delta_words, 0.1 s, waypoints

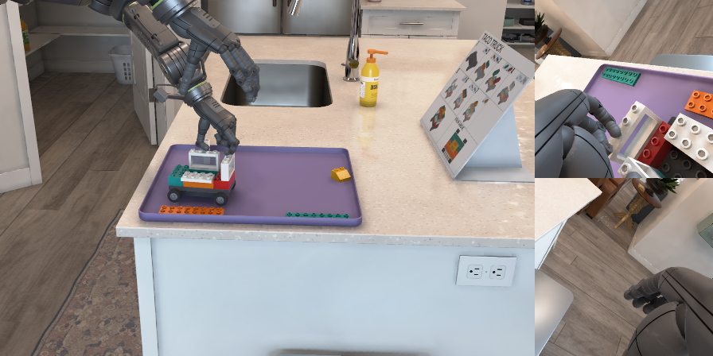R -67 250 892, 0 100 0, 99 0 -15, 81, tips 13 -10 103, 18 89 104, 3 90 105, -11 90 102, -24 88 86. L -99 493 1268, -1 100 1, -89 -1 46, 24, tips 14 -14 90, 14 -63 91, 5 -37 62, -8 -34 55, -18 -33 50. Base. Camera 588, 0 40 92, 100 -1 0

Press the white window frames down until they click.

R up 1 tipaway 0 L left 1 down 3 away 1 tipaway 0 open 3t502502501i499497503m500500500r500500500l500500500 B500501500
